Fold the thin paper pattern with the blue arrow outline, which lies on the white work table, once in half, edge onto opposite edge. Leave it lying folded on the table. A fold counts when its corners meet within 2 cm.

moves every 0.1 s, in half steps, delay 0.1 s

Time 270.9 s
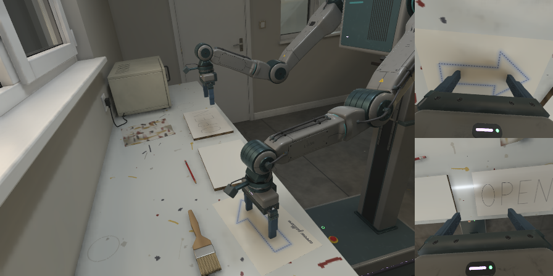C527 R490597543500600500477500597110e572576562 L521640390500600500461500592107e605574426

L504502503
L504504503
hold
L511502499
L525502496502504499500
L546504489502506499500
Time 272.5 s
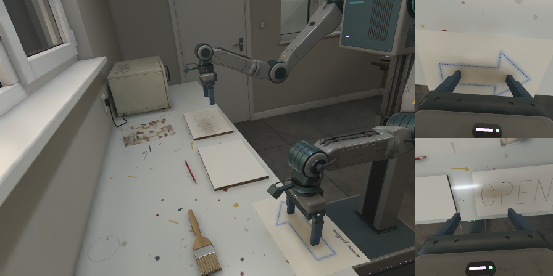C527 R490597543500600500477500597110e572576562 L549640383500600499476501597105e633592417

hold
hold
hold
hold
hold
hold
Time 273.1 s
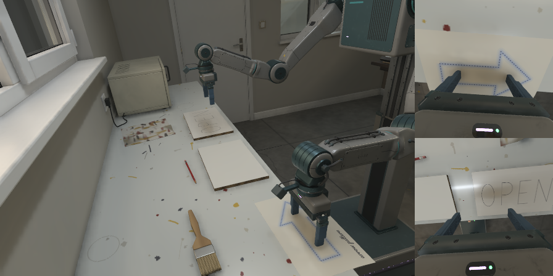C527 R490597543500600500477500597110e572576562 L551640382500600499477501597105e635593417

L504490500
L507476501503500501500
L512462501500494509500
L520456503499486519492
L530456504497478529500
L538458507498474535483
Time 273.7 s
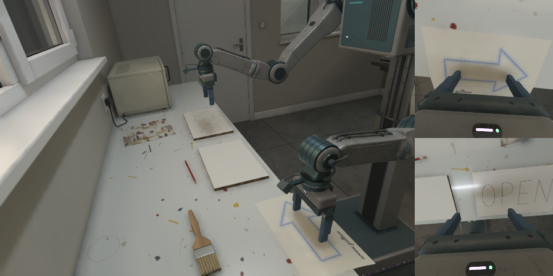C527 R489597543500600500477500597110e572576562 L553634382492600499471499596106e642594414

R504496503 L542464507499472537500
L543470508500470538486
L543476508503470539500
L542480511508470539490
L543484513510470540500
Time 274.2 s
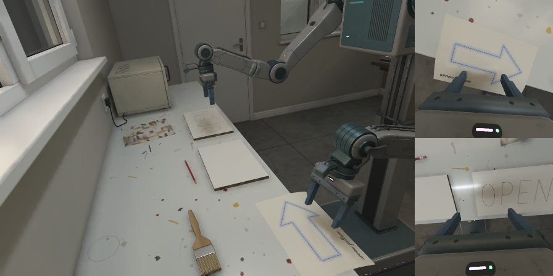C527 R490597543500600500477500597110e572576562 L561629383467594495454489588070e666596406

L544490515512470539490
L543496516514470538500
L541500517516470537492
L540504515517470536500
L539506513519472535500
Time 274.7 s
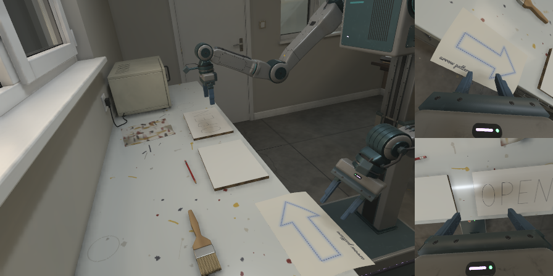C527 R490597543500600500477500597110e572576562 L570629386444583494442467575052e690591400

L538508511519472535500
L535512510520472537500
L534514509522472536500
L533516507522474536500
L530516504522474536500
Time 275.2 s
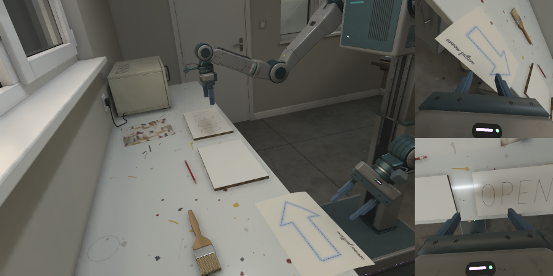C527 R490597543500600500477500597110e572576562 L576631387427568492441443556052e706586399

L528518501523476538500
L525520500523476538500
L522520499522478540500
L517520498522480540500
L514518497520482541500
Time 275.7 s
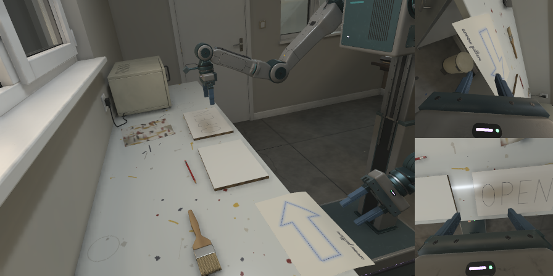C527 R490597543500600500477500597110e572576562 L581636387413548489452420537052e715586405

L511514499518486533500
L506510499513490527500
L504506495509490520500
L502504492506490519500
L500504496508492519500
